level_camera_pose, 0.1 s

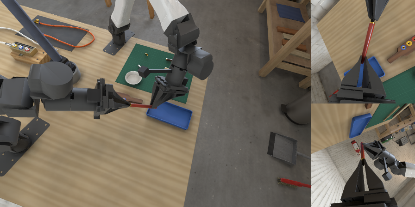R -55 436 233, 92 33 20, -10 -28 96, 8. L 32 478 261, -26 80 -53, -45 39 81, 10. Camera 585, 7 87 48, 100 -8 0
R486609308592533520490472596008 L508620315474580447455539581010

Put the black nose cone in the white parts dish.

R486608308591532528469507595003 L508620315474581447455538581005
